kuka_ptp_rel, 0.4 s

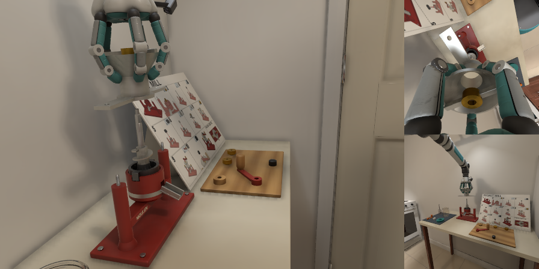R joints 21 49 63 0 69 -97, 698 -246 296, 0 0 -100, 24 97 0, 47, tips 0 -32 144, 28 -9 145, 18 25 145, -18 26 145, -29 -10 145. Torso joints 791. Base. Camera 624 274 320, -7 -96 -27, -99 9 -6

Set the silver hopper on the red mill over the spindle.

PTP_REL {A1 0.26, A2 1.21, A3 -0.04, A4 0.60, A5 -0.99, A6 -0.49}
GRIP(31.9)
